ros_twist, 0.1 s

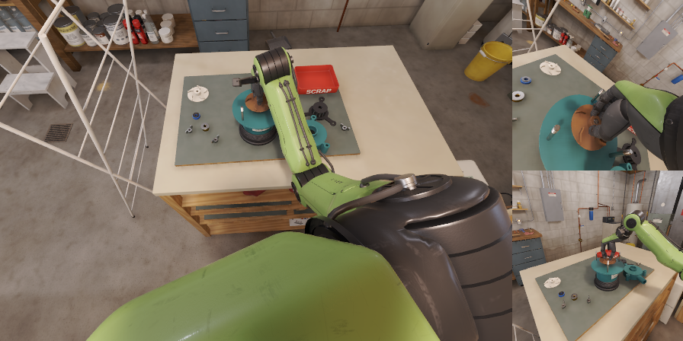R 587 -245 181, 3 -1 -100, 95 -30 3, 16, tips 15 28 125, 24 59 125, 5 61 125, -10 42 56. Base. Head -24 63. Camera 108 -25 695, 41 -18 -89, -40 -92 0

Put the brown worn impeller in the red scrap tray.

twist: {linear: {x: 0.000, y: -0.004, z: 0.136}, angular: {x: 0.00, y: 0.00, z: 0.00}}
gripper: {position: 0.002}
thumb: {thumb_x: 0.000, thumb_y: 0.000, thumb_z: 0.000}
index: {index_x: 0.000, index_y: 0.000, index_z: 0.000}
middle: {middle_x: 0.000, middle_y: 0.000, middle_z: 0.000}
ring: {ring_x: 0.000, ring_y: 0.000, ring_z: 0.000}
cmd_vel: {linear: {x: 0.000, y: 0.000}, angular: {z: 0.00}}
head: {pan: 0.00, tilt: 0.00}
